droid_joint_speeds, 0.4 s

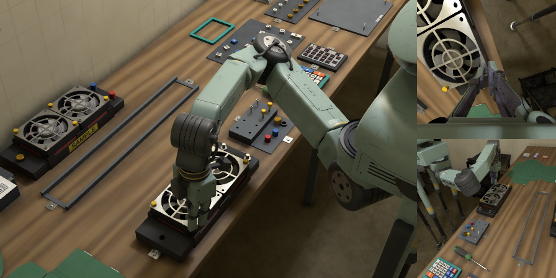R joints 28 101 -71 129 -69 97 -146, 492 220 84, 0 0 -100, -94 33 0, 8. Torso joints 574. Base. Camera 20 813 1025, 43 -59 -68, -80 -60 1

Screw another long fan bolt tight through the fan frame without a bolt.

[0.06, 0.30, -0.12, 0.00, 0.14, -0.29, 2.13, 1.00, -0.001, 0.000, 0.000, 0.000]
